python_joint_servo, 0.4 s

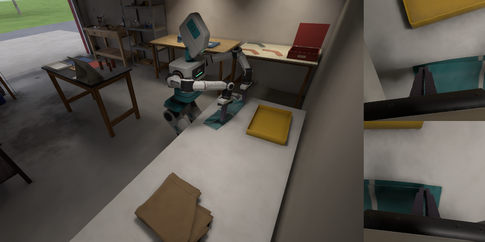R joints 110 34 -112 97 -81 87 -111, 480 -206 61, 2 -19 -98, -18 -97 18, 6. L joints 108 27 -113 87 -74 76 51, 516 142 47, 2 0 -100, -5 -100 0, 4. Torso joints 262. Base. Camera 883 -1229 872, -49 63 -61, 81 58 -5
right.servo_j([1.925, 0.592, -1.957, 1.695, -1.411, 1.510, -1.935])
right.gripper.move(0.006)
left.servo_j([1.892, 0.480, -1.979, 1.517, -1.286, 1.328, 0.894])
left.gripper.move(0.004)
torso.move(0.262)
base.move(0.000, 0.000, 0.000)

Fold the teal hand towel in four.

right.servo_j([1.928, 0.395, -2.010, 1.609, -1.440, 1.646, -1.855])
right.gripper.move(0.000)
left.servo_j([1.875, 0.471, -1.978, 1.484, -1.276, 1.338, 0.867])
left.gripper.move(0.000)
